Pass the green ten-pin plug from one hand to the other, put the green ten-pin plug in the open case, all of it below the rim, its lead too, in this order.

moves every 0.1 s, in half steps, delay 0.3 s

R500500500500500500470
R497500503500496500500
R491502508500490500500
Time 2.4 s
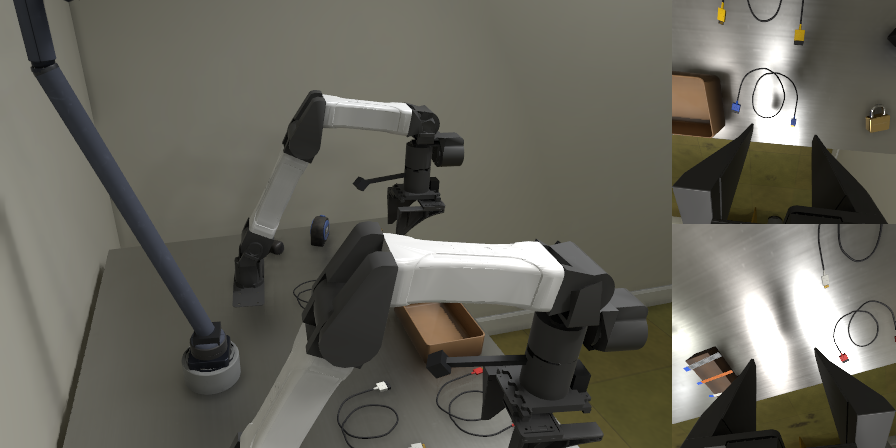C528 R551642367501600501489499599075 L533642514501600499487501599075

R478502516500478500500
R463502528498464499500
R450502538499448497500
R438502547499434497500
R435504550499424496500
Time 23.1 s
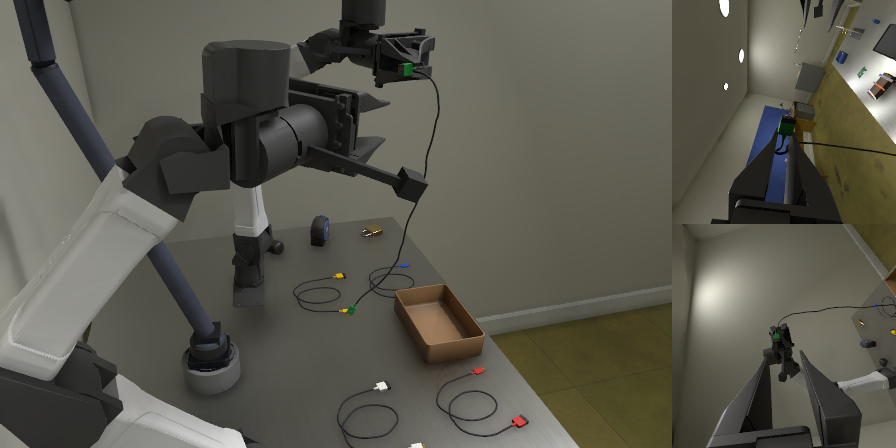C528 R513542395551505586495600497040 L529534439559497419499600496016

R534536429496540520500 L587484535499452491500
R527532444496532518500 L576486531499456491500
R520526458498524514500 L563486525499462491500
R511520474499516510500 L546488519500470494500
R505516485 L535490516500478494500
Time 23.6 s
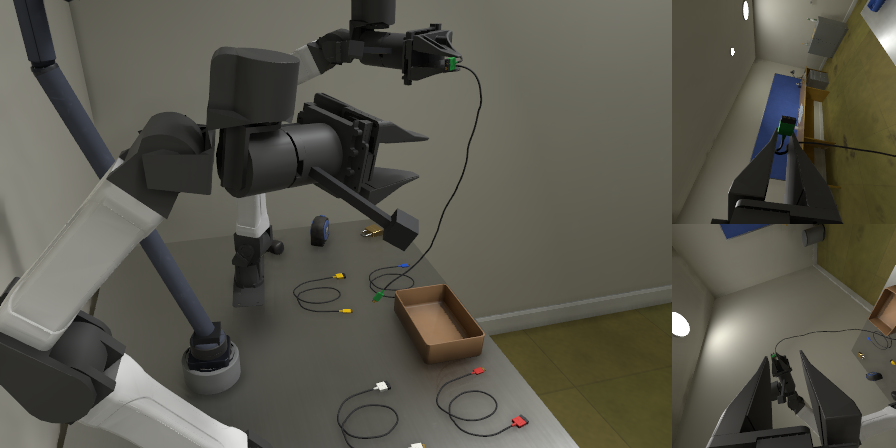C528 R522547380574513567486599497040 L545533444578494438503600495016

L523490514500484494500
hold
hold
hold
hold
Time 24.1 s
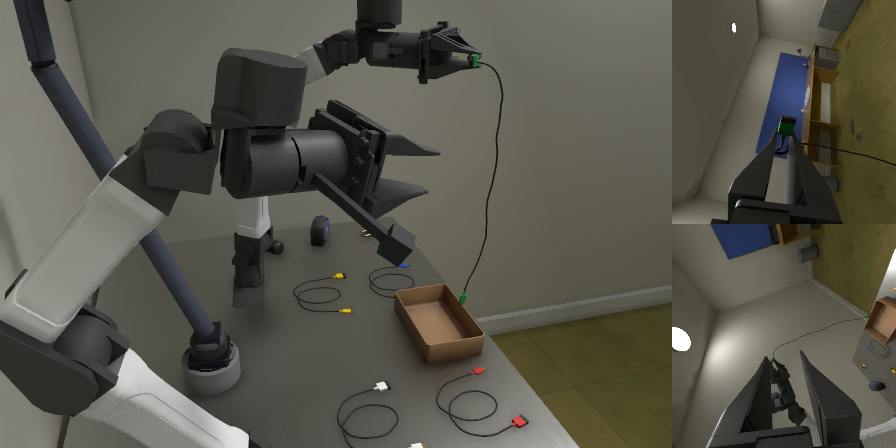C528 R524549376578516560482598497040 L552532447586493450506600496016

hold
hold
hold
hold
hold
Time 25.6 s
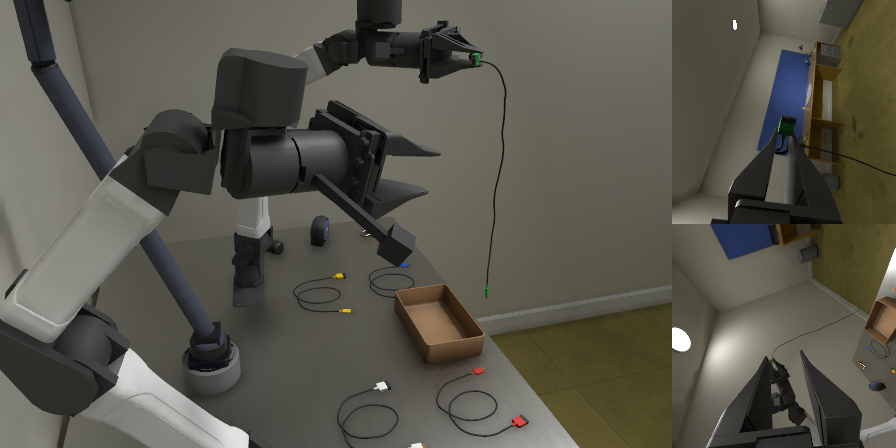C528 R524549376578516560482598497040 L552531447587492452507600496016

hold
hold
hold
hold
hold
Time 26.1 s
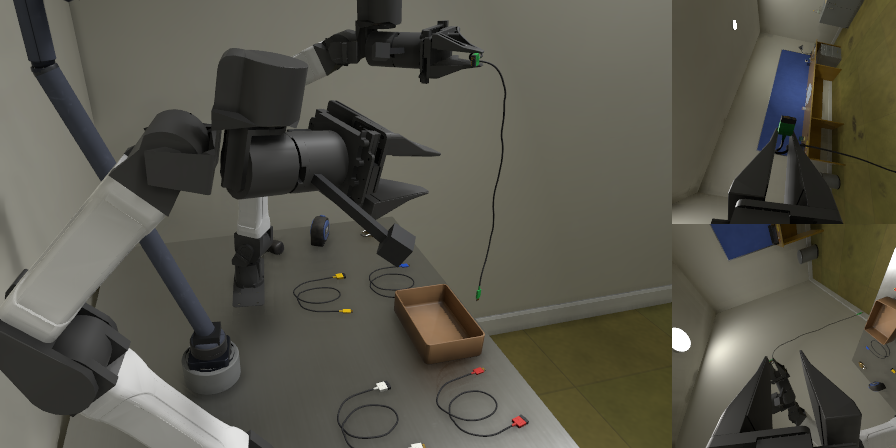C528 R524549376578516560482598497040 L552531447587492452507600496016

hold
hold
hold
hold
hold
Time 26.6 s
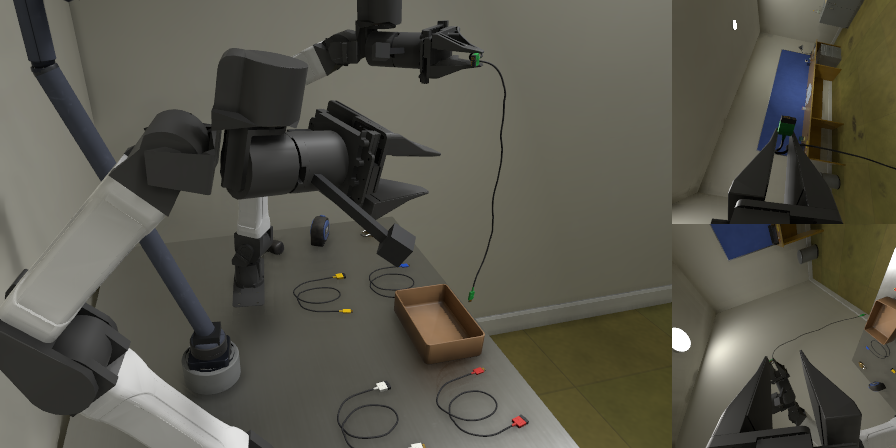C528 R524549376578516560482598497040 L552532447587492452507600496016

hold
hold
hold
hold
hold
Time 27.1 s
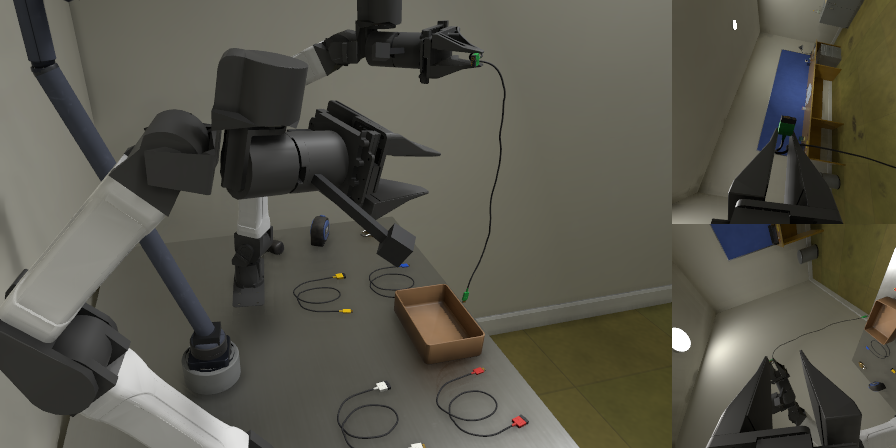C528 R524549376578516560482598497040 L552532447587492452507600496016

hold
hold
hold
hold
hold
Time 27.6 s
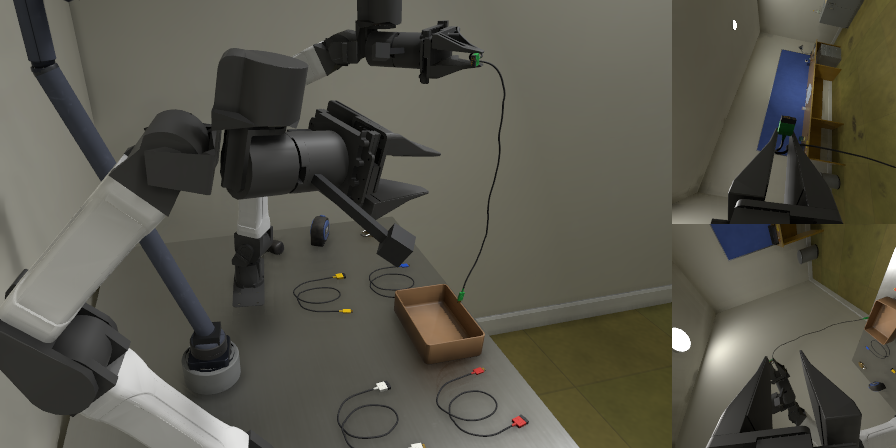C528 R524549376578516560482598497040 L552532447587492452507600496016

hold
hold
hold
hold
hold
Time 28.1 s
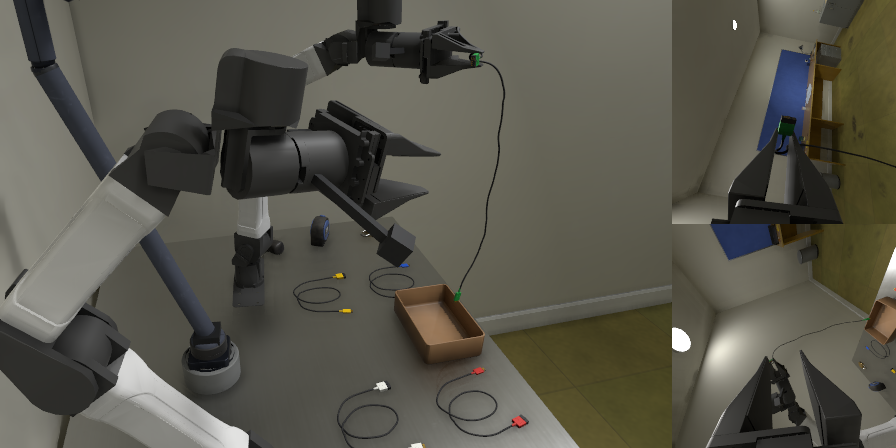C528 R524549376578516560482598497040 L552532447587492452507600496016

hold
hold
hold
hold
hold
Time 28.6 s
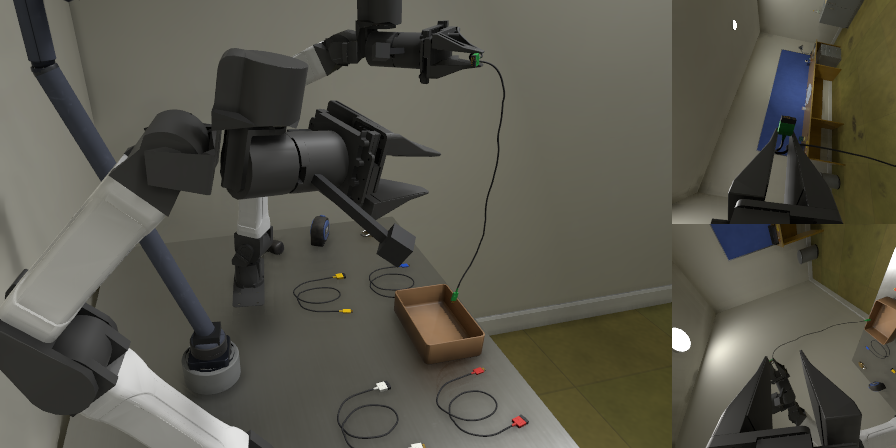C528 R524549376578516560482598497040 L552532447587492452507600496016

hold
hold
hold
hold
hold
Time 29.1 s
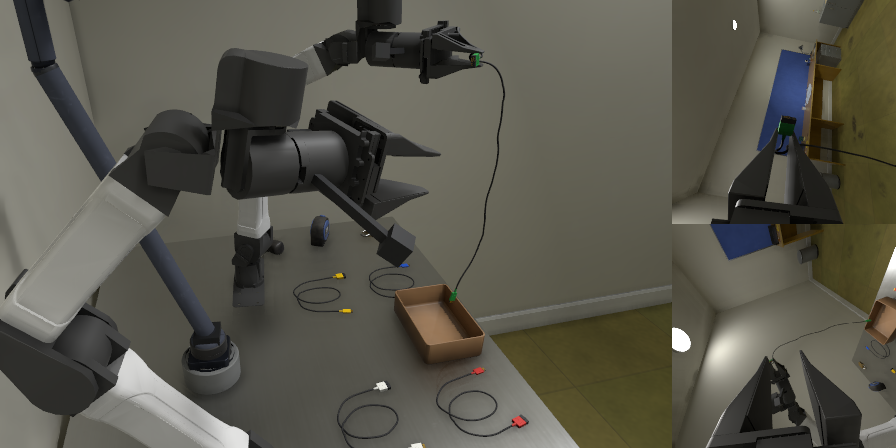C528 R524549376578516560482598497040 L552532447587492452507600496016

hold
hold
hold
hold
L503504505503498499500
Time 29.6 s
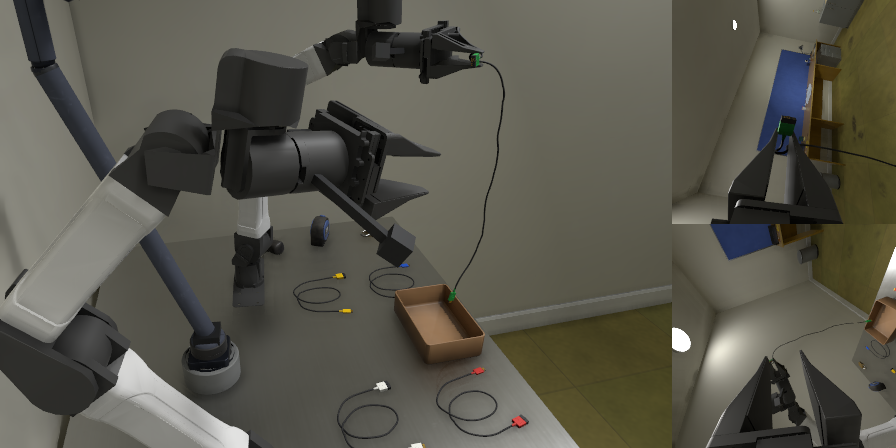C528 R524549376578516560482598497040 L552532447587492452507600496016

L504516512507496504500
L506534525514492509500
L505554537520490517500
L508580553529486526500
L509604564536484533500
L507620561540486538500
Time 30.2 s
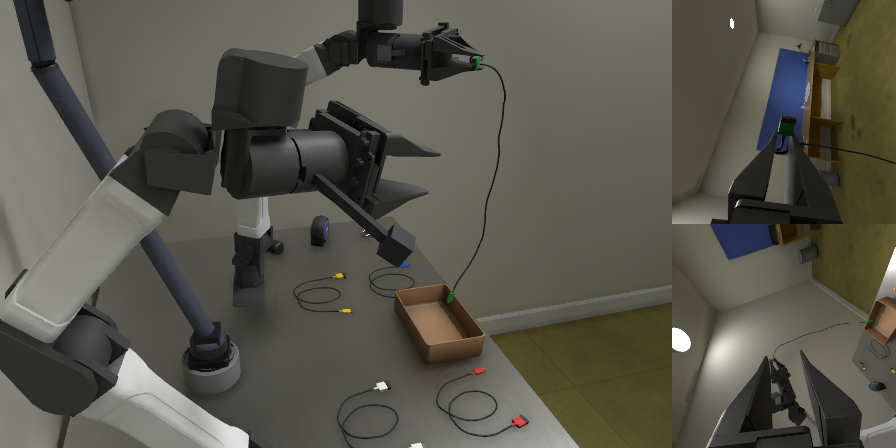C528 R524549376578516560482598497040 L553533449588494453506600498016

L502628553542490539500
L499628529544498538500
L497628503547506536500
L497626472549516531500
L494622448548524526500
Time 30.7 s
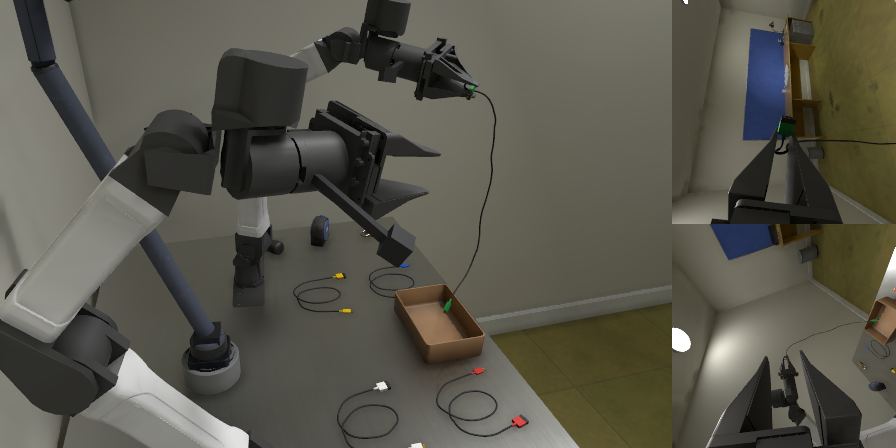C528 R524549376578516560482598497040 L555548459591517461489598516016

L484614425546530521500
L477604410542534518500
L464588398538538512500
L454576390535540509500
L442566395531540508500
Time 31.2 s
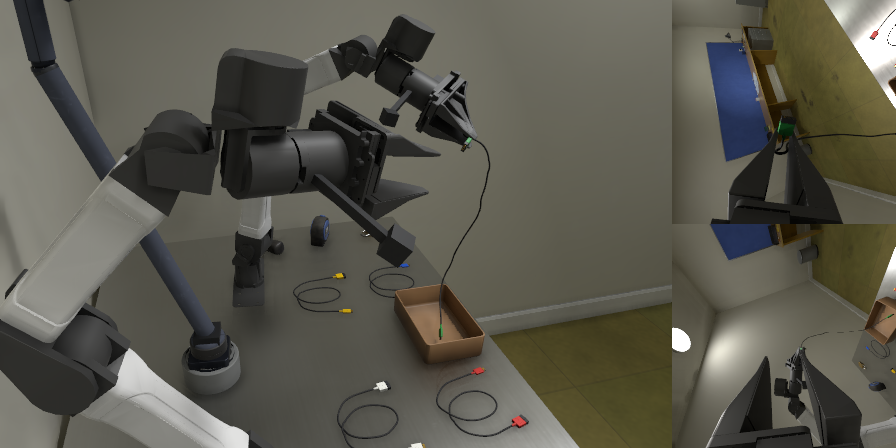C528 R524549376578516560482598497040 L555568450581541458477588542016

L434562407532538506500
L426558429534536507500
L422558455537534508500
L416556487541534509500
L411558515545532511500
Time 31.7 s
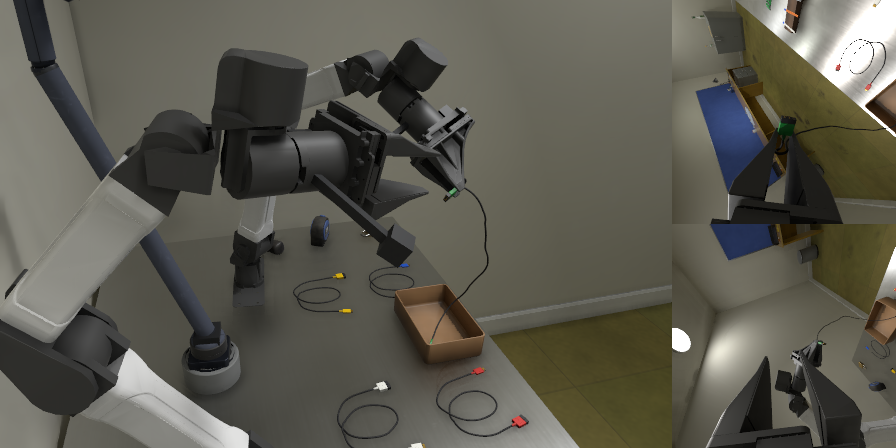C528 R524549376578516560482598497040 L545580429567553448487578561016

L406560543549532512500
L404560567551532511500
L404558593553532507500
L408560613555534505500
L418558629554534501500
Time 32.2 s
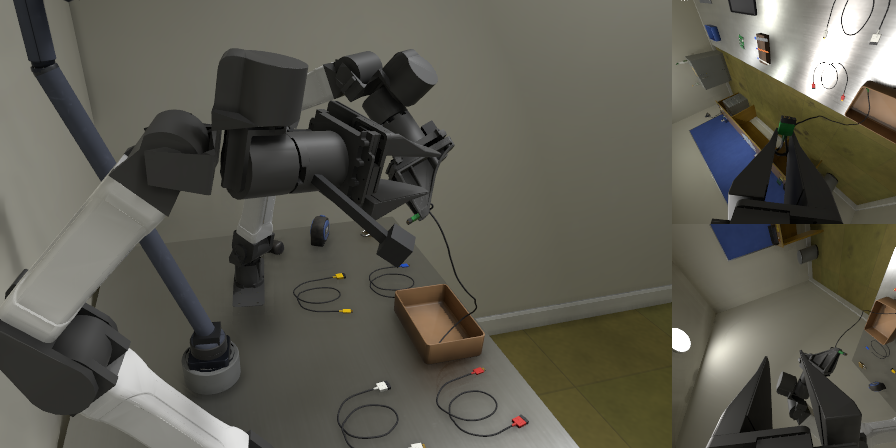C528 R524549376578516560482598497040 L531588426554566448498563578016

L430556641554534497500
L446554651554534495500
L462550654553534492500
L480548656554534490500
L496546654554536490500
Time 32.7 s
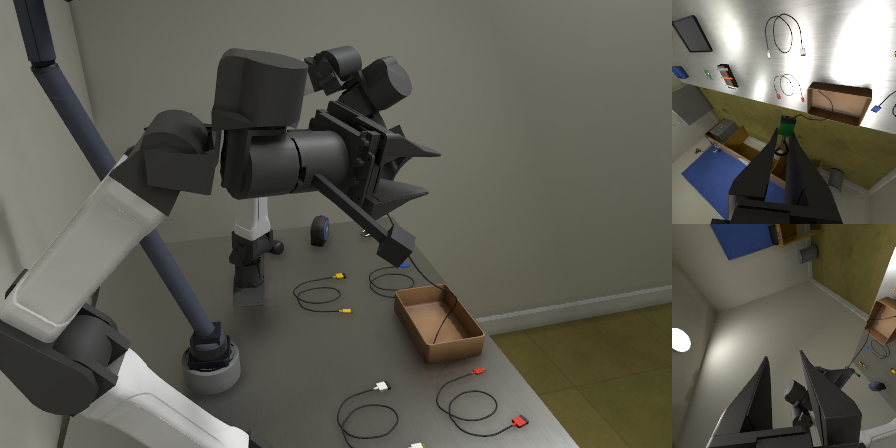C528 R524549376578516560482598497040 L517597446545580461511538592016

L514544650553536492500
L533544643552538494500
L555544634552540496500
L573544623549542497500
L595546603545542498500
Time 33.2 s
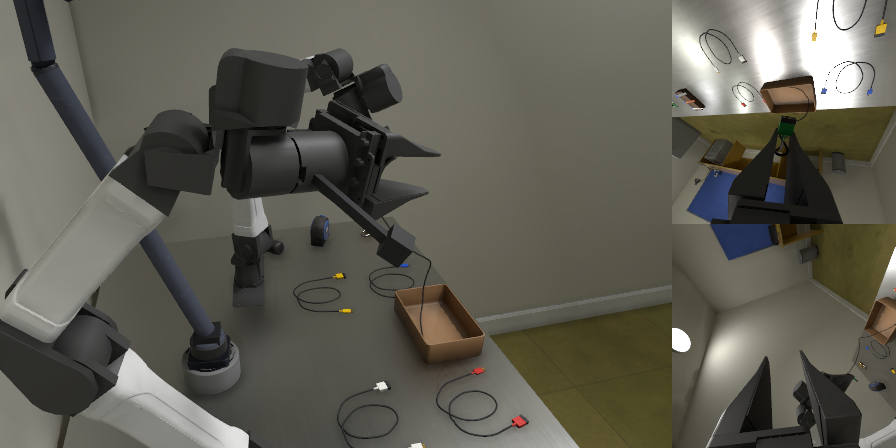C528 R524549376578516560482598497040 L515606473544587479526510596016

L614544584539544496500
L631542558533544494500
L639540531528546492500
L644540503524546491500
L643542480520546492500
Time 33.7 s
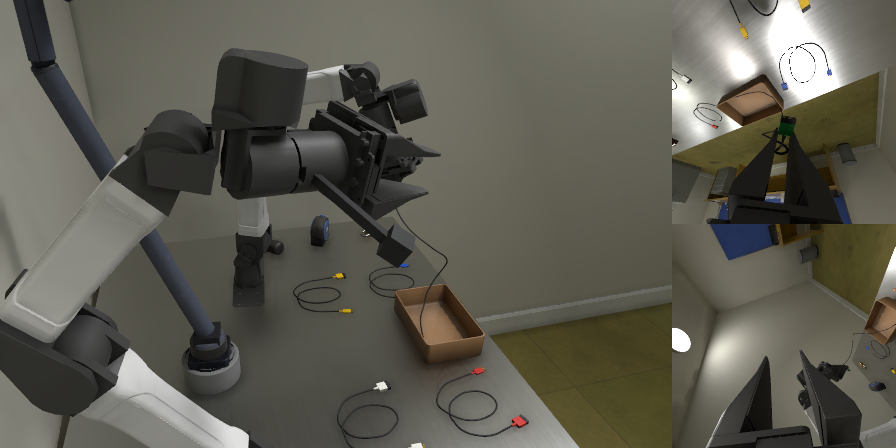C528 R524549376578516560482598497040 L528615493539592494544487589016

L636544456515544492500
L624546436513544492500
L606548415511544493500
L588548398510544495500
L570552388509544497500
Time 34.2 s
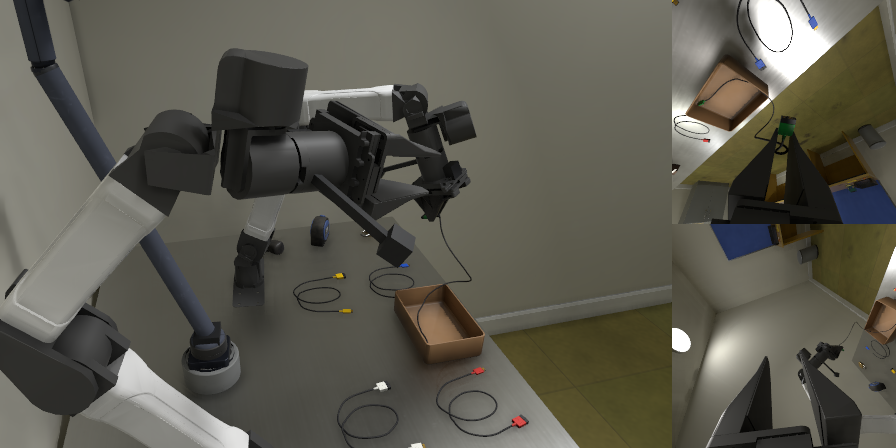C528 R524549376578516560482598497040 L553624491540591495564476573016

L551558382510544501500
L525570384511542506500
L505580390511540510500
L483586404514538515500
L477584417513534517500
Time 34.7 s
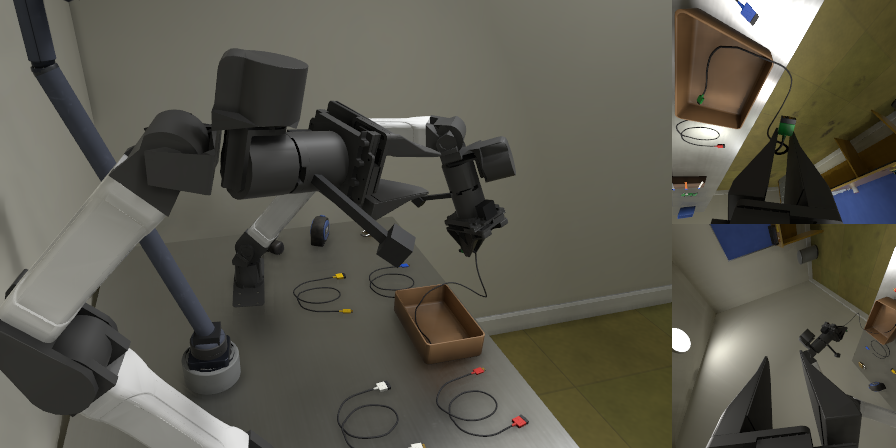C528 R524549376578516560482598497040 L568634471540591489580472552016

L475570435511528516500
L478554453508522513500
L482536473
L487520489504508506500
hold
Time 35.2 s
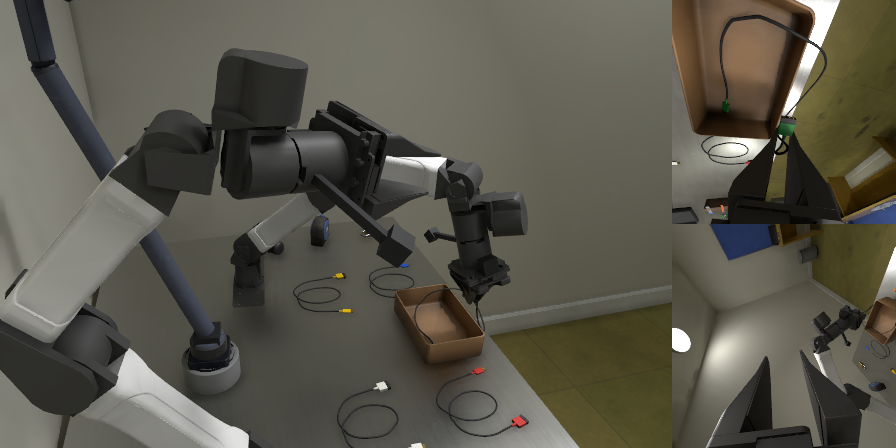C528 R524549376578516560482598497040 L565649453528595488592477532016

hold
hold
hold
hold
L490496497
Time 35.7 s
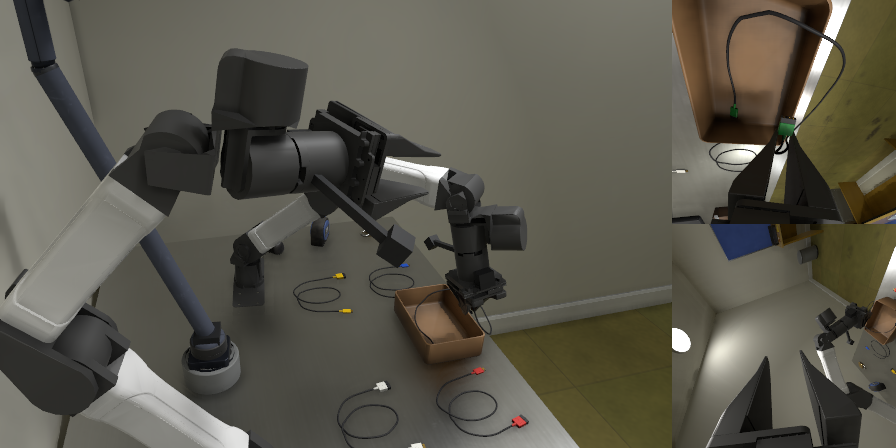C528 R524549376578516560482598497040 L563652451525596489594479528016

L478486495499504502500
L457466490
L439442482498506499500
L416424473496504499500
L399414467496500501500
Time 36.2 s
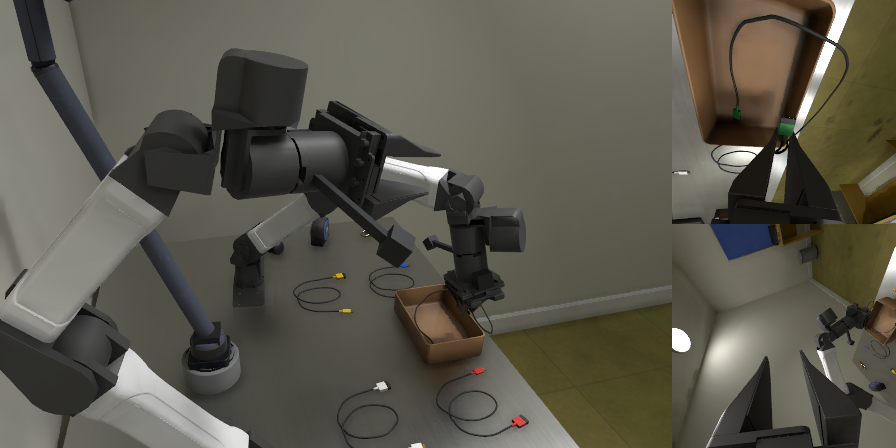C528 R524549376578516560482598497040 L562652450524596489594480527016

L388414470492492504500
L384420475491482508500
L390436489490472511500
L400450503491462514500
L416466525491454516500
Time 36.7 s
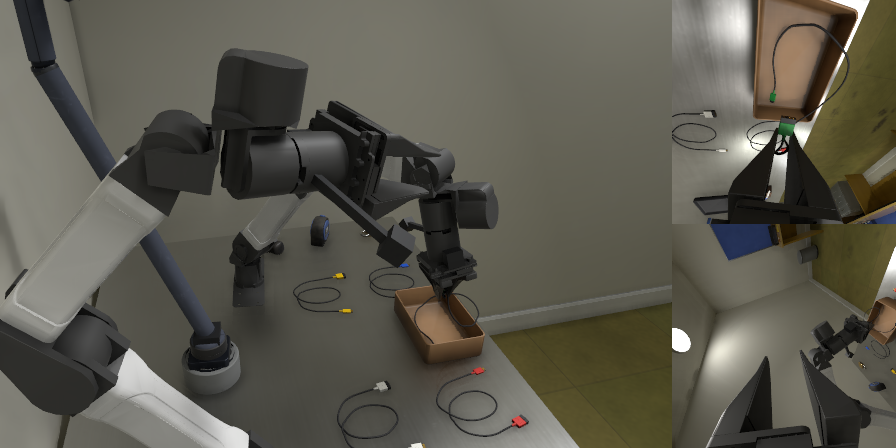C528 R524549376578516560482598497040 L546637444525595484595479524016

L434480541492448516500
L448490555494444517500
L463496562495444515500
L479504569498448514500
L497512579500456513500
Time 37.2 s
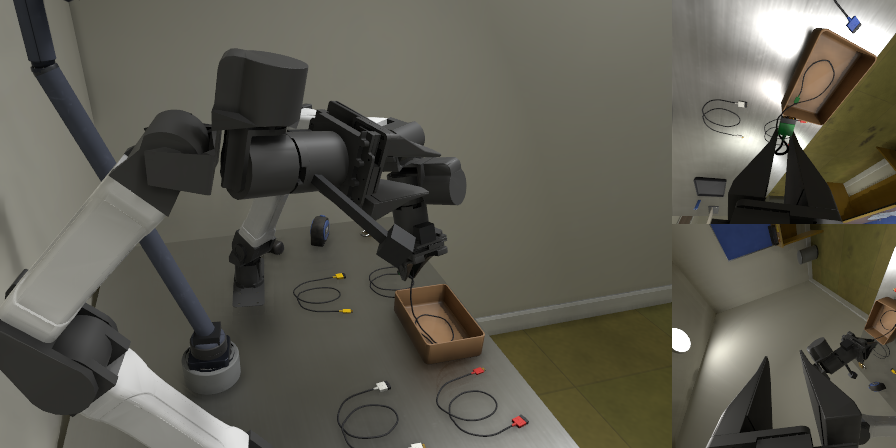C528 R524549376578516560482598497040 L531629447523596484589486544016

L521524589503466511500
L542536596507478511500
L559548595507488511500
L574562588509496511500
L582570565508504509500
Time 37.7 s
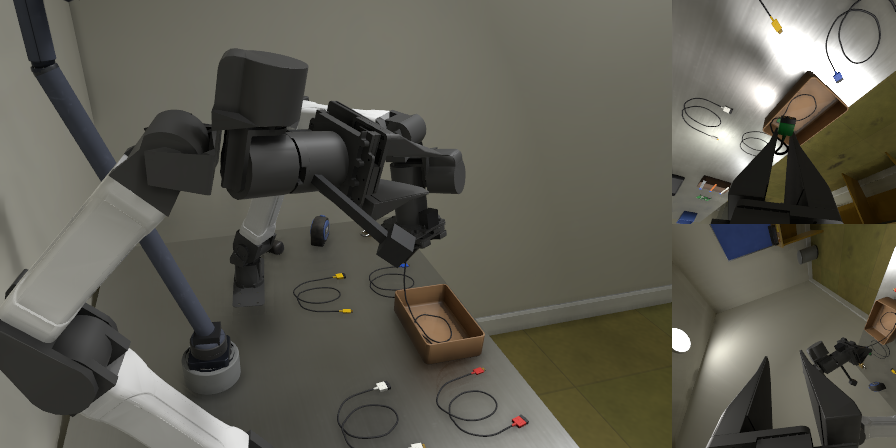C528 R524549376578516560482598497040 L530631461519598491573492568016

L584574538506510508500
L577574509504512508500
L566568490503514505500
L547554484
L530536485499508502500
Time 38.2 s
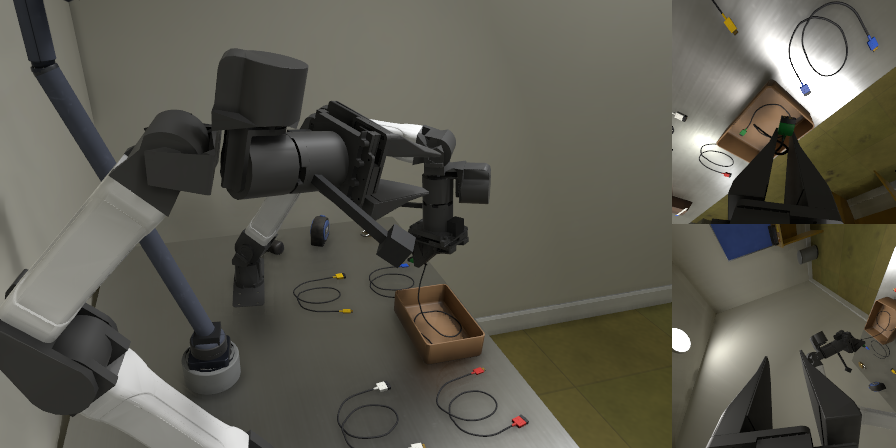C528 R524549376578516560482598497040 L544643475512599497570494571016

hold
hold
hold
hold
L501508492499502502500
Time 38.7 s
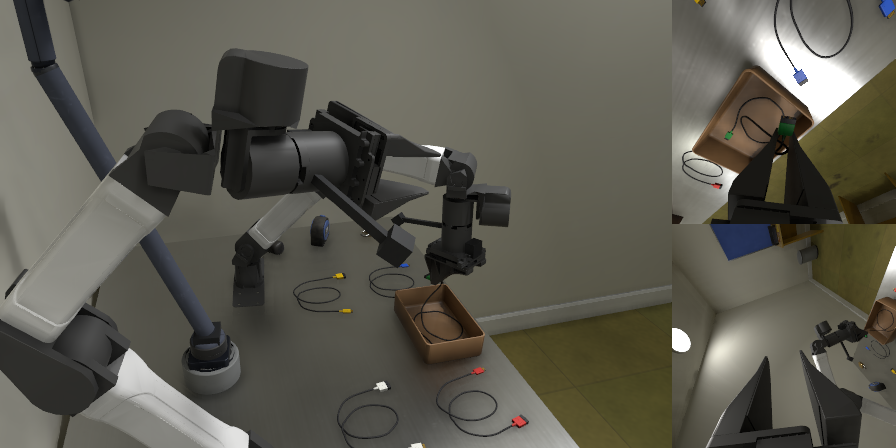C528 R524549376578516560482598497040 L551651473510600498573494568016

L497512489499502504500
L492522479500502506500
L484530472499500508500
L480538464499498508500
L478546459499496510500
L479552462499496508500
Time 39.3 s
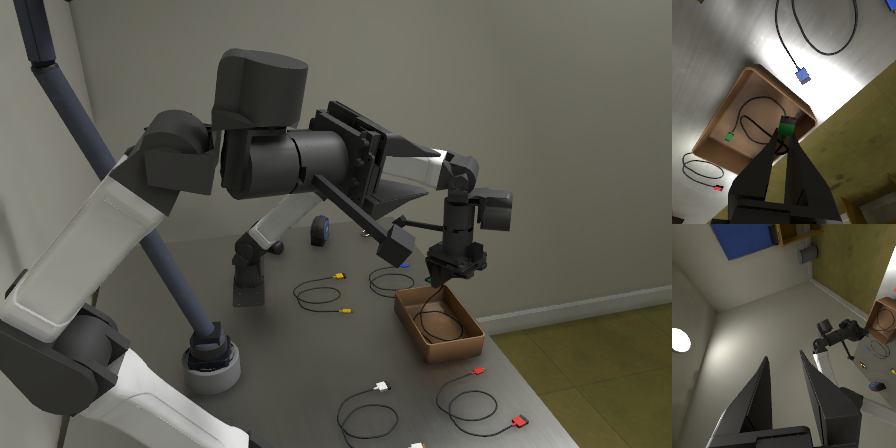C528 R524549376578516560482598497040 L551653472508600498574495567016

L483554467498496506500
L489554475499496504500
L496554480497496503500
L503552484497498501500
L504548487497498501500
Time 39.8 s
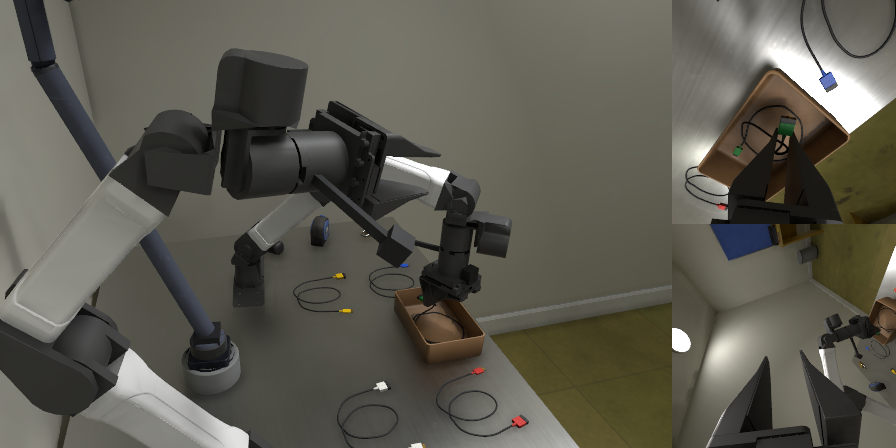C528 R524549376578516560482598497040 L546661466502600499574499567016

L504538489
L504530489
hold
hold
L500500500500500500500
